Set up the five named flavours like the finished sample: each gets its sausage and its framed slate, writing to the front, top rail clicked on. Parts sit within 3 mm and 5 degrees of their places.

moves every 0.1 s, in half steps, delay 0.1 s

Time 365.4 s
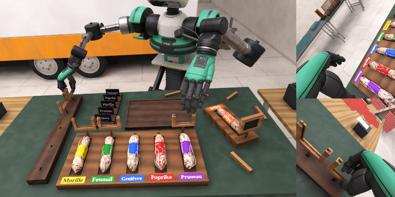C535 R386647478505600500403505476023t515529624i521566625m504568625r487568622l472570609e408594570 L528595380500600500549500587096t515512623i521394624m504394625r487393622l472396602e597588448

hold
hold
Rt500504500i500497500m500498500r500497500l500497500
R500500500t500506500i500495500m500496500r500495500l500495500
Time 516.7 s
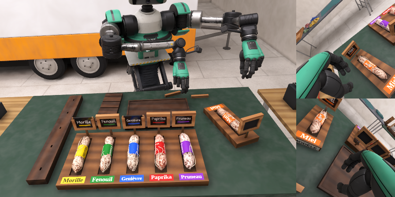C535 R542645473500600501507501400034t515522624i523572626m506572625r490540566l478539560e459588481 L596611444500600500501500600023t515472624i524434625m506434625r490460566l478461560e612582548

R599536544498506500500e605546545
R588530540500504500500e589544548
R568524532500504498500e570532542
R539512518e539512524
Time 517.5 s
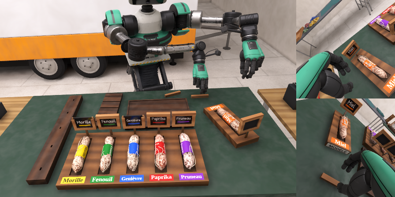C535 R564653483500600500502500400034t515522624i523572626m506572625r490540566l478539560e479596491 L596611443500600500501500600023t515472624i524434625m506434625r490460566l478461560e612582548

hold
R493512510500498500500t500503500i500497500m500497500e496518500
R489528519498496502500t500505500i500495500m500495500e490536501
R491542517500496502500t500502500i500498500m500499500e494550508
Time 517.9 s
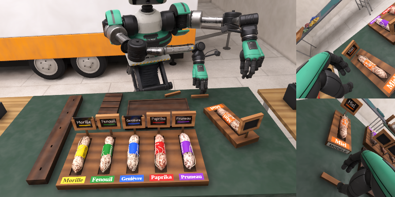C535 R563656485500600500503500400029t515525624i523569626m506569625r490540566l478539560e478599491 L596611443500600500501500600023t515472624i524434625m506434625r490460566l478461560e612582548

R496542508t501509498i500495499m500496499r500500499l501500499e493548510
R500538502t500502500i500498500m500499500r500500501l501500500e495536510
R500532500t501508498i500495499m500495499r500500499l500500499
R500518500t500497501i500501500m500500501r500500501l500500501
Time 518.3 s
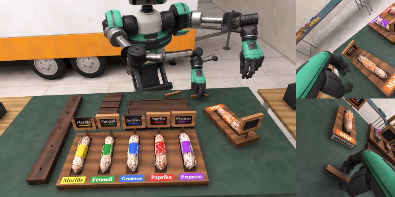C535 R562663486499600500504500400020t515531623i523565625m506566625r490540566l479539559e478606493 L596611443500600500501500600023t515472624i524434625m506434625r490460566l478461560e612582548

hold
hold
Rt499500501i500498501m500497500
R500502500t500504500i500496500m500494499
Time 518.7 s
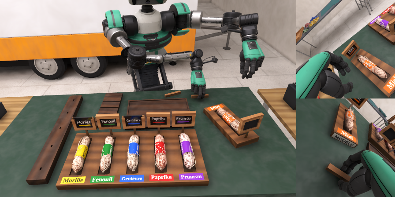C535 R562664486499600500504500400022t515529624i523566625m506565626r490540567l479539560e478607493 L596611443500600500501500600023t515472624i524434625m506434625r490460566l478461560e612582548

Rt500505500i500495500m500494500
Rt500506500i500494500m500495500
Rt500505500i500495500m500495500
Rt500506500i500494500m500495500
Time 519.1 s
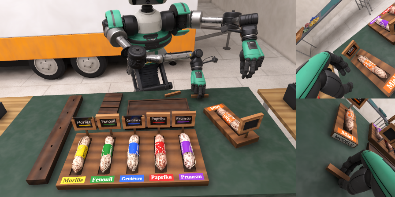C535 R562664486500600500504500400012t515532625i523559626m506559626r490540567l479539560e478607493 L596611444500600500501500600023t515472624i524434625m506434625r490460566l478461560e612582548

Rt500505498i500497499m500498499r500500499
Rt501514495i499494497m500495497r500500497l500500498
Rt502523491i498491496m500491495
Rt503525491i498490496m499490495r500500497l501500497
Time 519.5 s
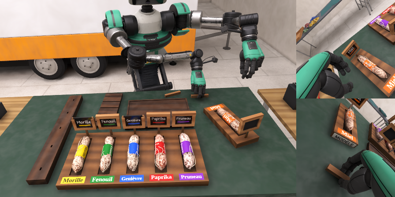C535 R562664486500600500504500400009t515534624i524558625m506558625r490540564l479539558e478607493 L596611443500600500501500600023t515472624i524434625m506434625r490460566l478461560e612582548

Rt503523491i498489496r500500497
Rr500500497l501501497
Rr500500497
Rm500489495r500500497l500500498
Rl500500498
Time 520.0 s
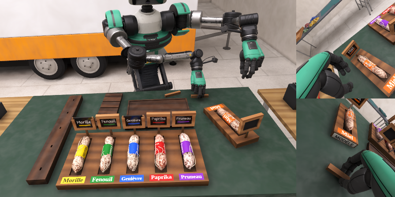C535 R562664486500600500504500400008t515534624i524558625m506558625r490540559l479540554e478607493 L596611443500600500501500600023t515472624i524434625m506434625r490460566l478461560e612582548

Rr500501497l500500498
R496488498
R491466491l500501498
R473444476
R449438455t502522492r499501499
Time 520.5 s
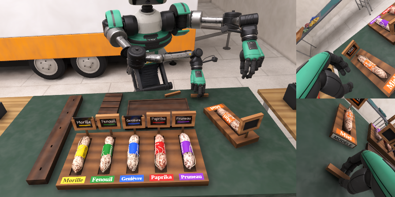C535 R561660485500600500504500400008t515535624i524558625m506558625r490541557l479541552e475605491 L596611443500600500501500600023t515472624i524434625m506434625r490460566l478461560e612582548

R430438440e427468455
R422440433500502500500e420466459
R424440433r500502499l500501499e420468465
R424440433e422472473
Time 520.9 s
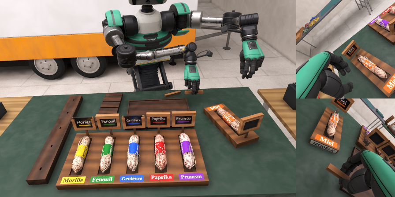C535 R548648473500600499504499400009t515534624i524558625m506558625r490542556l478541551e460598482 L596611443500600500501500600023t515472624i524434625m506434625r490460566l478461560e612582548

R424440433e421472477
R424438433e423470483
R424442435502502500500e427474489
R426440433e430472494
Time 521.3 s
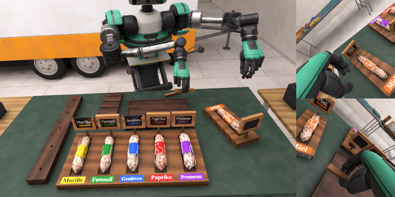C535 R533636459500600499504499400009t515534624i524558625m506558625r490543556l478542550e444593479 L596611443500600500501500600023t515472624i524434625m506434625r490460566l478461560e612582548

R426442433e432472498
R424440433500502502500e436474500
R422444433e436476504
R420452431e435480508
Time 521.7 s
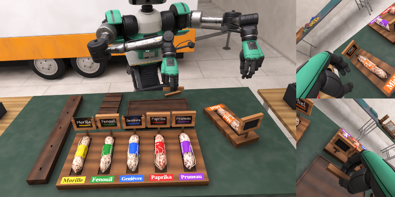C535 R518624445499600499502499400009t515534624i524558625m506558625r490543556l478542550e431588479 L596611443500600500501500600023t515472624i524434625m506434625r490460566l478461560e612582548

R418462427500502500500e439484510
R416474427
R415490425
R415504425
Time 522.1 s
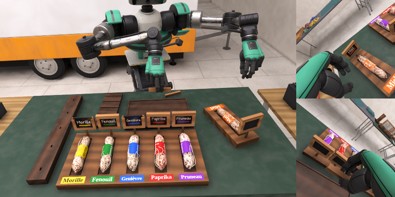C535 R501618430499600499501499400009t515534624i524558625m506558625r490543556l478542550e419586481 L596611443500600500501500600023t515472624i524434625m506434625r490460566l478461560e612582548

R415520425500502500500
R416532427
R426538433e467510514
R441538446e477510511
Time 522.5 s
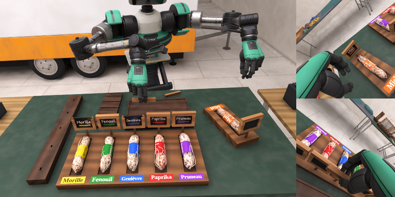C535 R484623415499600499501499400009t515534624i524558625m506558625r490543556l478542550e411588484 L596611443500600500501500600023t515472624i524434625m506434625r490460566l478461560e612582548

R462528466e486506507
R481516485
hold
hold
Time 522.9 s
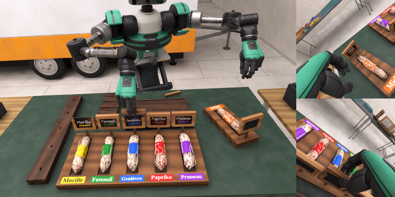C535 R477628408499600499500499400009t515534624i524558625m506558625r490543556l478542550e409589485 L596611443500600500501500600023t515472624i524434625m506434625r490460566l478461560e612582548

hold
R498504502498496496500
R496508502500492494500
R494512502500490492500
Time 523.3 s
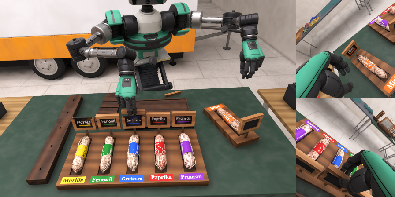C535 R477628409501600499503499400009t515534624i524558625m506558625r490543556l478542550e407590486 L596611443500600500501500600023t515472624i524434625m506434625r490460566l478461560e612582548

R496512502500490492500
R498508502500492494500
R498502500
hold
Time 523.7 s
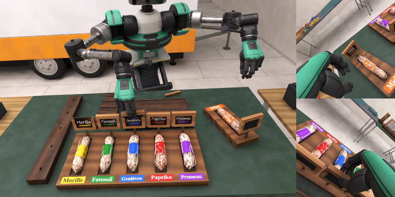C535 R477630409505600499508499400009t515534624i524558625m506558625r490543556l478542550e405591487 L596611443500600500501500600023t515472624i524434625m506434625r490460566l478461560e612582548

hold
hold
R500500500500502504500
R500502500500504506500
R500506502500504508500
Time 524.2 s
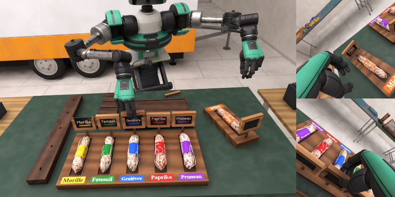C535 R477630409503600499507499400009t515534624i524558625m506558625r490543556l478542550e406591487 L596611443500600500501500600023t515472624i524434625m506434625r490460566l478461560e612582548

R500510502
R500512500
R500512500498500502500
hold
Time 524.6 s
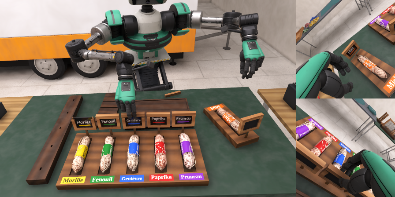C535 R477632409500600498506498400009t515534624i524558625m506558625r490543556l478542550e407592486 L596611443500600500501500600023t515472624i524434625m506434625r490460566l478461560e612582548

R500502502500500500500
hold
hold
R500500502498500500500t503527489i498486495m499487493l500500501
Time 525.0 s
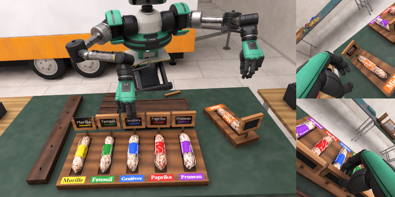C535 R477633409500600498506498400009t515534624i524558625m506558625r490543556l478542550e407592486 L596611443500600500501500600023t515472624i524434625m506434625r490460566l478461560e612582548

R500502504t505539479i496480491m499481488r500500501
R500508504t505541477i496479490m499480487
R500516502t506541477i497478490m499479488
R498522500i502477489m500480489r500500499
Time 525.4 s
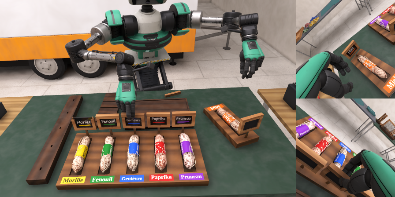C535 R477633409501600497506497400007t516535624i520558625m505557624r490543557l478542551e406592487 L596611444500600500501500600023t515472624i524434625m506434625r490460566l478461560e612582548

R498528500500500502500
R500530500t503541477i495479490
R500526500
R498516500t505542476i496479490m498481490
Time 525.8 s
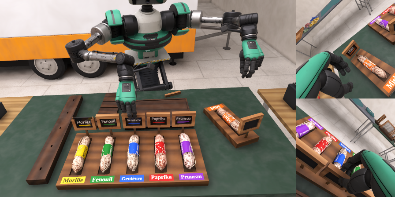C535 R477634409500600496506496400007t516534624i527556625m507556624r490543556l478542551e406593487 L596611444500600500501500600023t515472624i524434625m506434625r490460566l478461560e612582548

R498504500
R498494500
R500486500
R500484500
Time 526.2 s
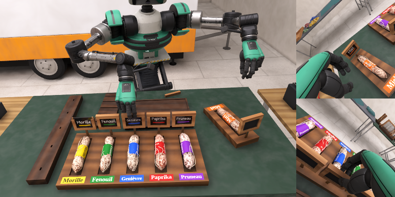C535 R476633409500600497506497400007t516534624i524557625m507557624r490543556l478542551e406592487 L596611443500600500501500600023t515472624i524434625m506434625r490460566l478461560e612582548

hold
hold
hold
hold
R500502500496502500500
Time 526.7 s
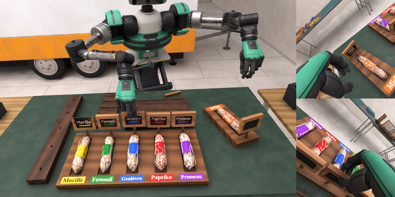C535 R476632409500600497506497400007t516534624i524557625m507557624r490543556l478542551e406592487 L596611443500600500501500600023t515472624i524434625m506434625r490460566l478461560e612582548

R500506502494502500500
R500508502492502500500
R500506502490502499500t504533484i496484493m498485492
R500504502t501512496i499494498m499494497
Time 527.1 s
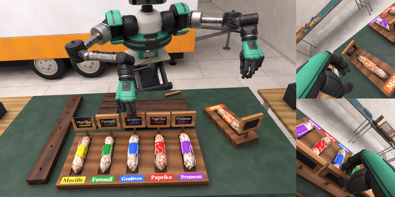C535 R477633409500600492505492400008t516535624i524557625m506557625r490543556l478542551e405593487 L596611443500600500501500600023t515472624i524434625m506434625r490460566l478461560e612582548

Rt500499500i501500500m501500500
R500500500t500499500i501501500m502501500
Rt500499500i500502500m501502500
Rt500499500i499502500m501502500
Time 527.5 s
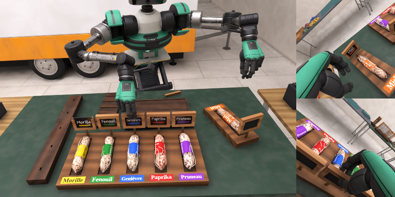C535 R477634409500600491504491401013t516532625i525560625m506559625r490543556l478542551e405593488 L596611443500600500501500600023t515472624i524434625m506434625r490460566l478461560e612582548

Rt500495500i500505500m500505500r500499501l500499501
Ri500505500m500506500r500499502
Rt500498500i500503500m500504500r500498506l501499503
Ri499501500m500501500r500499504l501498506
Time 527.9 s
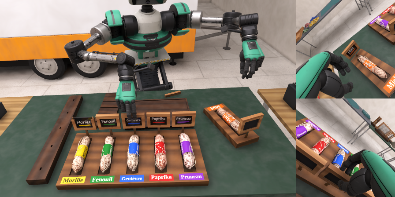C535 R477634409500600491504491401022t516527625i525565625m507565625r490542559l478541553e405593488 L596611443500600500501500600023t515472624i524434625m506434625r490460566l478461560e612582548

Rt499501500r500499506
Rr500499505l500500503
Rr500499503l500500502
Rr500500502
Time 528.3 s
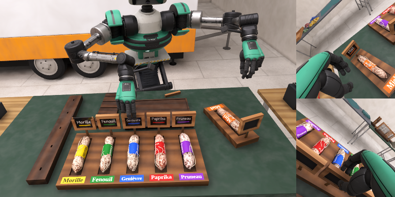C535 R477634409500600491504491401021t515528625i524565625m507564625r490540565l478539559e405593488 L596611443500600500501500600023t515472624i524434625m506434625r490460566l478461560e612582548

Rl501500501
Rl501500501
R500490500i500501500m500501501
R500470500
R502446504500498500500t500495500i500505500m500505500e500476498
R503428508502496500500t500494500i500506500m500506500e498466498
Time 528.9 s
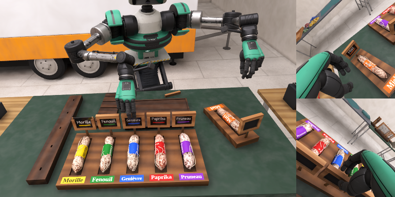C535 R477630409500600491504491401022t515528625i524566625m507566626r490540566l479539560e405591487 L596611443500600500501500600023t515472624i524434625m506434625r490460566l478461560e612582548

R516442529502494500500
R536486560502492500500
R553522583502490500500
R556538592504490500500
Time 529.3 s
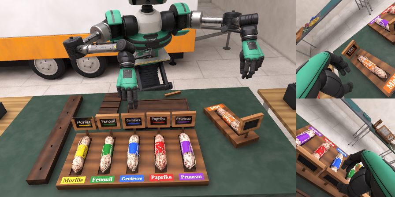C535 R481623417501600492509491401034t515523625i524571625m507571626r490540566l479539560e404589488 L596611443500600500501500600023t515472624i524434625m506434625r490460566l478461560e612582548

R556540592504490500500
R556540594504490500500
R556540594504490500500
R558540592504490502500e525512490
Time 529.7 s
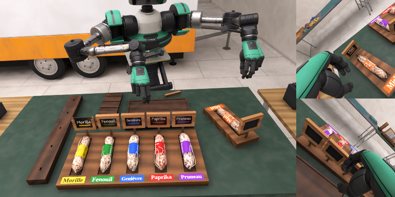C535 R493630436501600494516494401034t515523625i524571625m507571626r490540566l479539560e406593487 L596611443500600500501500600023t515472624i524434625m506434625r490460566l478461560e612582548

R558540592504490502500
R558538592502490500500
R556540594504490500500
R556538592504490500500
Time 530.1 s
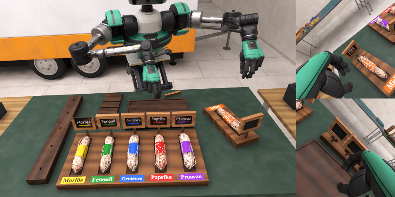C535 R504638455501600496523496403034t515523625i524571625m507571626r490540566l479539560e413597484 L596611443500600500501500600023t515472624i524434625m506434625r490460566l478461560e612582548

R556540592504490502500e557522486
R558540592502490502500e563522486
R558540592502490502500e569524488
R556540592502490500500e570532494
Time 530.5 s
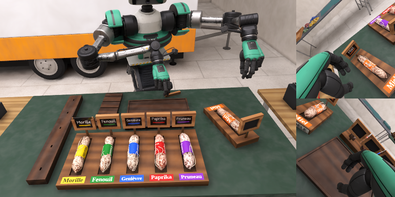C535 R515646474500600498529498404034t515523625i524571625m507571626r490540566l479539560e425602482 L596611443500600500501500600023t515472624i524434625m506434625r490460566l478461560e612582548

R551536583502492500500e568528498
R544530571502494500500
R529520548502496500500
R513510523
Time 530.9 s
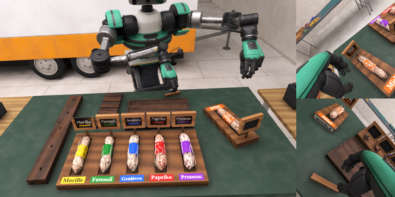C535 R525653490500600499534499406034t515523625i524571625m507571626r490540566l479539560e437607482 L596611443500600500501500600023t515472624i524434625m506434625r490460566l478461560e612582548

hold
R500498500
hold
R500502502500498500500t500505500i500497500m500496500
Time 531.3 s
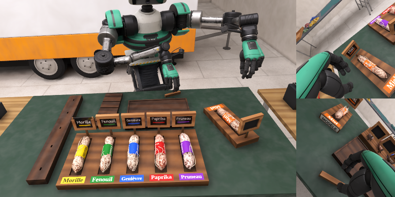C535 R526653492500600500535500406034t515523625i524571625m507571626r490540566l479539560e438607482 L596611443500600500501500600023t515472624i524434625m506434625r490460566l478461560e612582548

R496514506500496500500t500505499i500498499m499498499
R489528509t501512498i499495499m499494498r500500498l500500498
R490536507500498500500t500501500i500499500m500499500r500499500l500499500
R494538502t501507498i500496499m500496499r500500499l500500499
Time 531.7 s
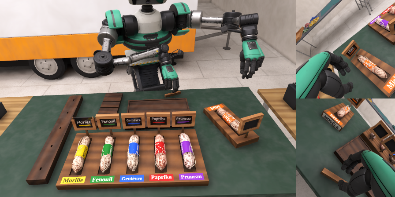C535 R525658493500600500536500407021t515531624i523567625m506566624r490540565l479539559e436609483 L596611443500600500501500600023t515472624i524434625m506434625r490460566l478461560e612582548

R500536500t500496501i500500501m500500501r500500501l500500501
R500530500t500502500i500499500m500499500
R500516500t499495501i500500501m500501501
R500506500
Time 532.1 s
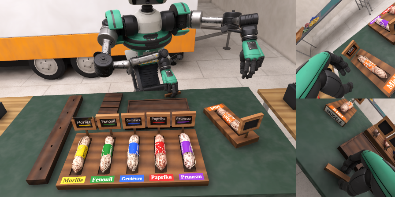C535 R525664493500600500537500407021t515530624i523566625m506566625r490540566l479539559e435612484 L596611443500600500501500600023t515472624i524434625m506434625r490460566l478461560e612582548

hold
Rt500501501i500497500m500497500
Rt500503501i500494500m500495500
Rt500504501i500494500m500495500
Rt500506500i500494500m500495500
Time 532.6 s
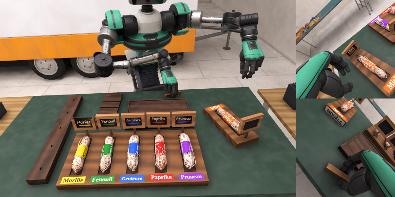C535 R525664493500600500537500407017t515530625i523562626m506563626r490540566l479539559e435612484 L596611443500600500501500600023t515472624i524434625m506434625r490460566l478461560e612582548

Rt500507500i500494500m500495500
Rt500508499i500494500m500494500
Rt501504499i500498500m500499500
R498504498t501513496i499495498m500496498r500500499l500500499
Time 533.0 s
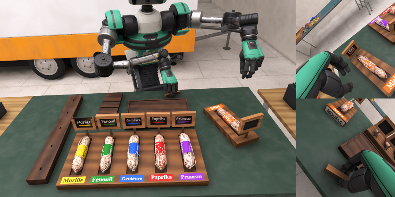C535 R525663493500600500537500407011t514532626i524557627m506558626r490540566l479539559e435612484 L596611443500600500501500600023t515472624i524434625m506434625r490460566l478461560e612582548

Rt502521492i498491495m500492495r500500497l501500497
Rt503527489i497488494m499489494
Rt503526490r500500497l501501497
Ri498488496r500500497
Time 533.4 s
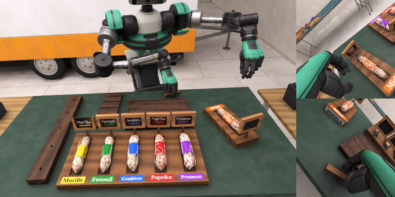C535 R525664493500600500537500407008t515534625i523557625m506558625r490540563l479539556e435612484 L596611443500600500501500600023t515472624i524434625m506434625r490460566l478461560e612582548

Rt503525491r500500497l500500498
Rr500500497l500500498
hold
Rr500501497l500501498
R496490496e498488496
